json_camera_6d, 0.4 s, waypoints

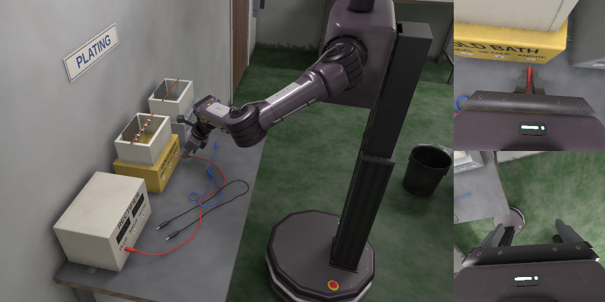R 139 -614 1543, 1 78 62, 32 -59 74, 110. L -162 11 1388, -48 61 63, 23 -61 76, 11. Base. Camera 925, -1 -78 -62
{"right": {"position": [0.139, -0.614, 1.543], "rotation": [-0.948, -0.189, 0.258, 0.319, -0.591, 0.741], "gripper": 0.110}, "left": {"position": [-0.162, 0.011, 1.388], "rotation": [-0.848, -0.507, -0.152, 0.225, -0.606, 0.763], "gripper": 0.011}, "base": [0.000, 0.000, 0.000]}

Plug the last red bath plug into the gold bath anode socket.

{"right": {"position": [0.139, -0.614, 1.543], "rotation": [-0.948, -0.190, 0.257, 0.319, -0.592, 0.740], "gripper": 0.110}, "left": {"position": [-0.180, 0.007, 1.391], "rotation": [-0.847, -0.510, -0.147, 0.232, -0.605, 0.762], "gripper": 0.000}, "base": [0.000, 0.000, 0.000]}
